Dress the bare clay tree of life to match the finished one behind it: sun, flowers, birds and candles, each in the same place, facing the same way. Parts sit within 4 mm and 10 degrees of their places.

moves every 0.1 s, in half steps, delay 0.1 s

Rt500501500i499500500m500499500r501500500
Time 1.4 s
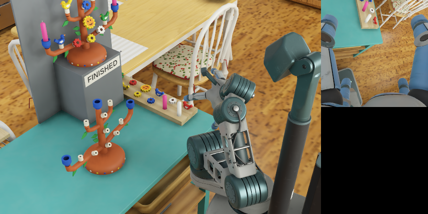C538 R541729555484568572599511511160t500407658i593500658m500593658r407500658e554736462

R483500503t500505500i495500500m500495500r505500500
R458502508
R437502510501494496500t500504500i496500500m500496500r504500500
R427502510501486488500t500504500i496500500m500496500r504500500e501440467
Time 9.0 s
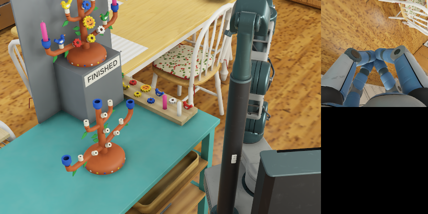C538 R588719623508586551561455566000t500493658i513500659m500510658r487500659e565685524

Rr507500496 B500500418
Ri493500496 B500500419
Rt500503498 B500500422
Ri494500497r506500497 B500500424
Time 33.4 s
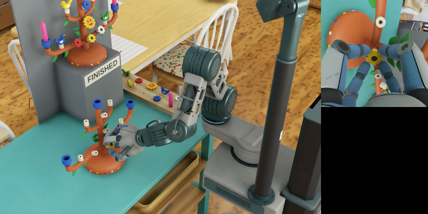C538 R452779554431557544503442581032t500475657i525500658m500526658r474500657e528688546

Rt500492500i509500500r492500500
Rt500495500i506500500r496500500
hold
R504496498
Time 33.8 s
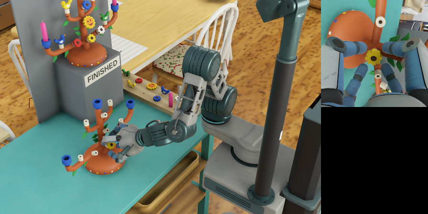C538 R451779555431557544503441581046t500467657i532500658m500532658r467500657e528688546

R514488490
R530474489501498496500
R548456497501494488500
R565444515500490478500
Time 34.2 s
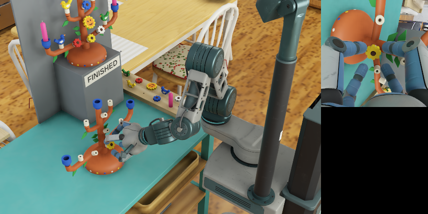C538 R457774553432560542499441581046t500468657i533500658m500532658r468500657e533684551

R573436536500486471500
R571436552500484468500
R565444564498482467500
R557452573499480466500e590500620
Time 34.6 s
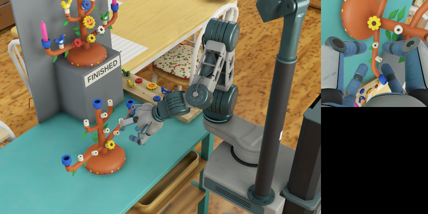C538 R472761562441573534477444580046t500467657i533500658m500532658r468500657e549678580

R549460580498478467500
R542468583496476468500
R535476587496476468500
R525482590496474471500
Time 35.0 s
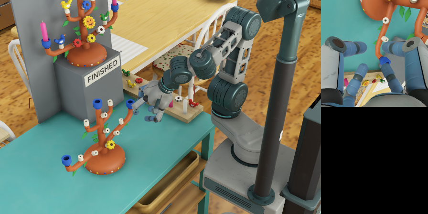C538 R482755579455586524451454574046t500467657i533500658m500533658r468500657e569679595

R521488592495472472500
R515496595497472473500
R509502596495472475500
R503506597496470478500
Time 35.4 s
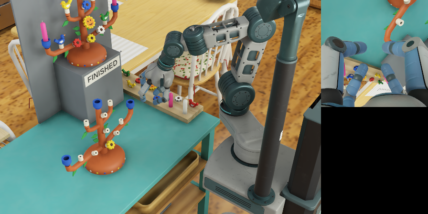C538 R486754599470594513429469563046t500467657i533500658m500533658r468500657e576678590

R501510600495468479500
R498516601496468481500
R493522602498466482500
R487526603500466483500
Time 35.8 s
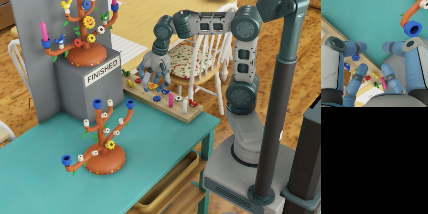C538 R486757620482598504412482544046t500467657i533500658m500533658r468500657e564678593

R483530605500466486500
R482534604501466488500
R478536602502466489500
R474538601502466489500
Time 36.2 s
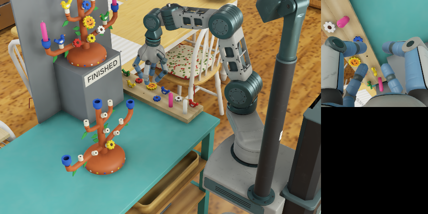C538 R483764642492600500402492520046t500467657i533500658m500533658r468500657e548684606

R471540599503468492500
R469544598503470495500
R469546595503472495500
R465548593503474495500
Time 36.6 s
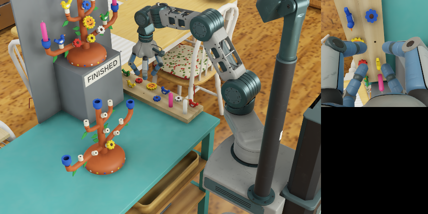C538 R477773664498600499400498497046t500467657i533500658m500533658r468500657e534696619

R463550589504476498500
R465548578504480498500
R472540558503486499500
R476528535503490499500
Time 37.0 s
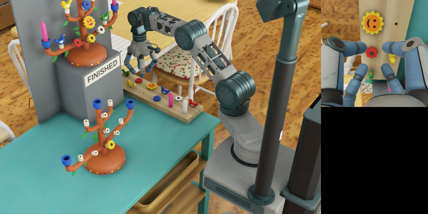C538 R471783680500600499402500482046t500467657i533500658m500533658r468500657e522713630

hold
R492502502
hold
hold
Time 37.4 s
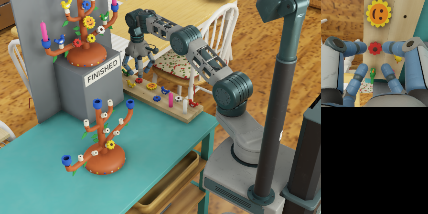C538 R470785682500600500402500480046t500467657i533500658m500533658r468500657e520716631

R498498499
hold
hold
R498498499
hold
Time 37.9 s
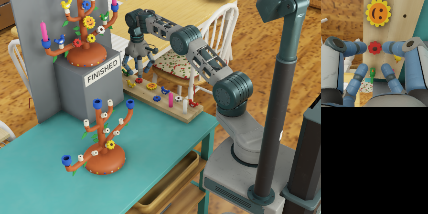C538 R470784682500600500402500480046t500467657i533500658m500533658r468500657e520716630

hold
hold
R500516500
R501534498
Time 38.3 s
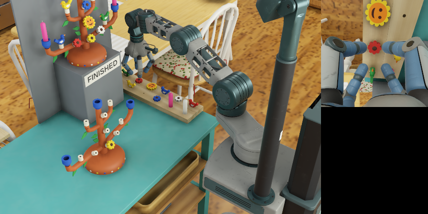C538 R469785682500600500402500480046t500467657i533500658m500533658r468500657e519716630

R501546498
R500544500
R500532500
R500520500
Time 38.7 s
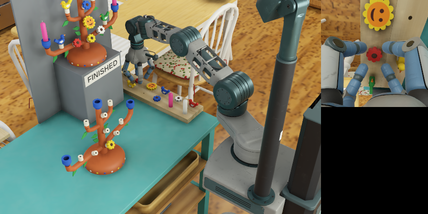C538 R469794682500600500402500480046t500467657i533500658m500533658r468500657e519718631

hold
R500504500
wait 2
Rt500504500i495500500m500495500r505500500
hold
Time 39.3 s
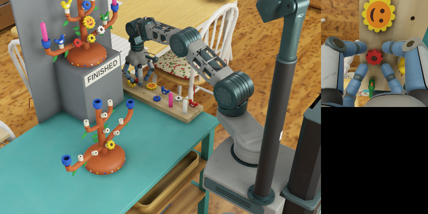C538 R469795682500600500402500480046t500468657i533500658m500532658r468500657e519718631

Ri495500500m500495500r505500500
Rt500504500i495500500m500495500r505500500
Rt500504500i495500500m500495500r505500500
Rt500504500i495500500m500495500r505500500
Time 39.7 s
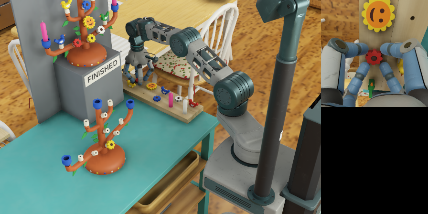C538 R469795682500600500402500480035t500473657i527500658m500527658r474500657e519718631

Rt500504500i495500500m500495500r505500500
Rt500499500i499500500m500495500r500500499
Rt500501499i496500498m500497498r503500498
Rt500504498i492500496m500492496r508500496
Rt500508497i488500494m500489494r513500495
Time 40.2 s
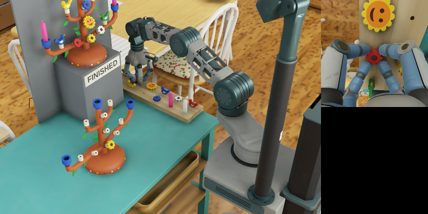C538 R469795682500600500402500480030t500474657i524500658m500523658r476500657e519718631

Rt500508497i488500495m500488495r513500495
R502498501i488500495
R500494500
R500486500
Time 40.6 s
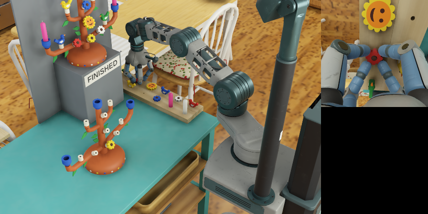C538 R469795682500600500402500480027t500476657i523500657m500522657r477500657e519718631

R500478500
R501472498
R502466497
R506458480499504502500
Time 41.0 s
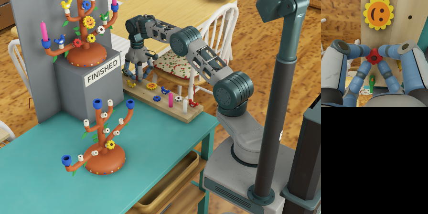C538 R470790682500600500402500480027t500476657i523500657m500522657r477500657e520716631

R516450453502510504500e543436474
R526446428504516505500e558416455
R530444414503520507500
R526446406500524507500
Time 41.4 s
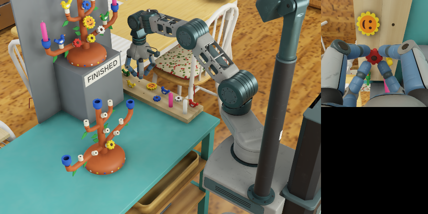C538 R473780671497600502401497488027t500476657i523500657m500522657r477500657e531700622

R524448402500526507500
R523450399500526510500
R520452397500528510500
R518456396499530512500
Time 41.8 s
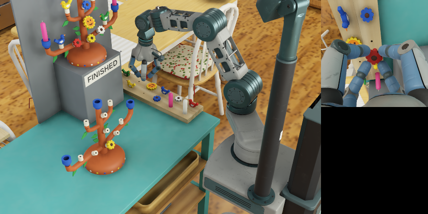C538 R478769650491599505401490507027t500476657i523500657m500522657r477500657e545686607

R514458395501530513500
R512462394500530514500
R509464392501532516500
R505468391500532517500
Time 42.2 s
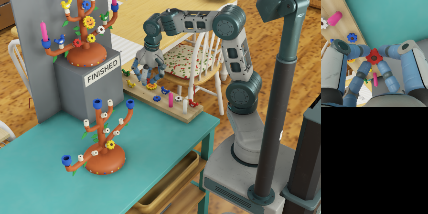C538 R481760628482598510406480529027t500476657i523500657m500522657r477500657e560679594

R500472391501532520500
R499476392500532522500
R496480393500530522500
R492484392501530523500
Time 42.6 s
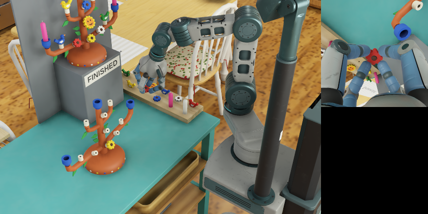C538 R481754605470594517420465549027t500476657i523500657m500522657r477500657e571678590

R486490393500528524500
R482496395500528524500
R478500398501528527500i488499495r512499495
R472506396500526529500i489499495r512499495e428494474
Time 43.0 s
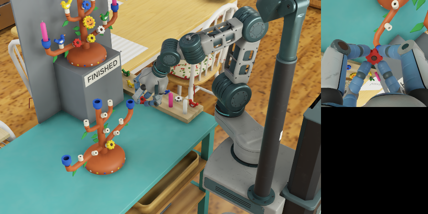C538 R478752583458587525440452564027t500476657i523500657m500522657r477500657e565679591

R468512395500524529500i489499495r512499495
R463518399500524529500i489499495r512499495
R453526399500522532500i489499495r512499495
R449534404500520532500i489498495r512498495
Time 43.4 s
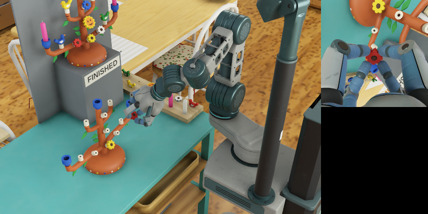C538 R470755562445576534464442573027t500476657i523500657m500522657r477500657e548678576

R447538412498518530500i489498495r512498495
R441546420497516529500i489498495r512498495
R434554430496514527500i489498495r512498495
R441550447497510522500i489498495r512498495
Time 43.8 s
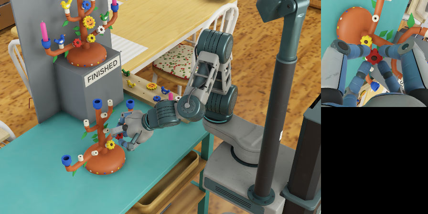C538 R457764544435564542488437577027t500476657i523500657m500522657r477500657e534684550

R454540468499506516500i489498496r512498495
R470526487499502509500i489498496r512498495
R485512497i489498496r512498495
R496504502499500502500i489498495r512498495
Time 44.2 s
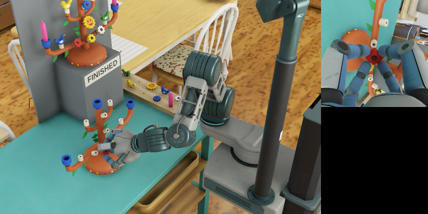C538 R449771537431557544498437578027t500476657i523500657m500522657r477500657e528690540

Ri488498495r512498495
Ri488498495r512498495
R494504505501500498500i489498495r512498495
R484514513i489498495r512498495
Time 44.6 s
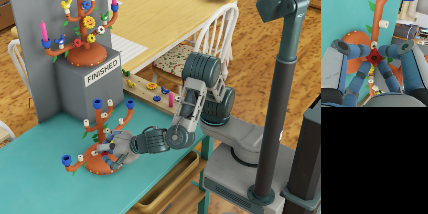C538 R448771537431557544498437578027t500476657i523500657m500522657r477500657e528690540

R477520516504500498500i489498495r512498495
R479518517i489498495r512498495
R482514512i489498495r512498495
R486510510i489498495r512498495
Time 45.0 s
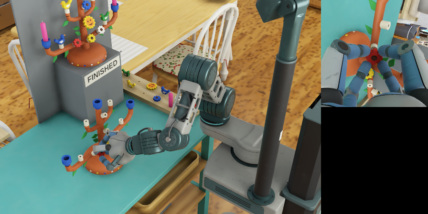C538 R444775541432557545497436577027t500476657i523500657m500522657r477500657e524692539

R487510508i489498495r512498494
R486512510i489498495r512498494
R489510509i489498495r512498494
R494506505i489498495r512498495
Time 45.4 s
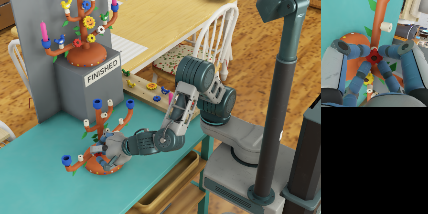C538 R441777542432557545497436577027t500476657i523500657m500522657r477500657e522693539

Ri489498495r512498495
Ri489498495r512498495
Ri489498495r512498495
Rt500504499i494499498m500495498r506499498
Rt500500501i499500500m500499500r499500500
Rt500498500i502500500m500502500r498500500
Rt500496500i504500500m500504500r496500500
Rt500492500i508500500m500509500r492500500
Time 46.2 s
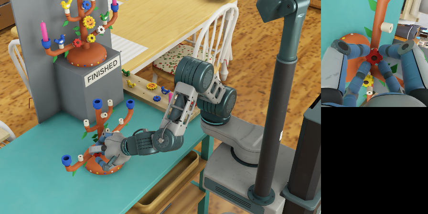C538 R441777543431557545497436577030t500474657i525500658m500524658r475500657e522693539

Rt500492500i508500500m500510500r492500500
Rt500496500i505500500m500506500
Rr498500500
R506494495
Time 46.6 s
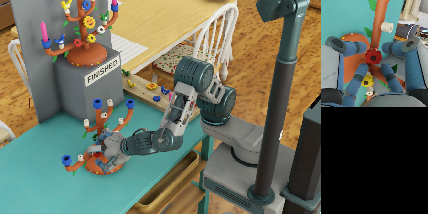C538 R440778543432557545497436577046t500467657i532500658m500532658r468500657e522693539

R518484488501500498500
R534468487505496493500
R549452495507490486500
R559440509512484479500
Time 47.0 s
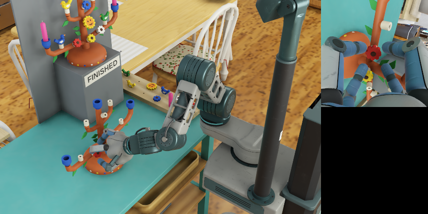C538 R446773541432559545493435575046t500467657i532500658m500532658r468500657e527689543

R563436524514480473500
R559438534515476471500
R558442540513476470500
R553448544512476472500
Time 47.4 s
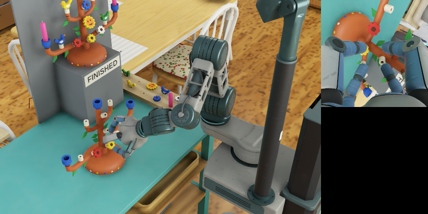C538 R459760546437566540469431566046t500467657i532500658m500532658r468500657e538680560

R550454544514476473500
R547460547514474473500
R545462548512474472500
R544464550511474474500
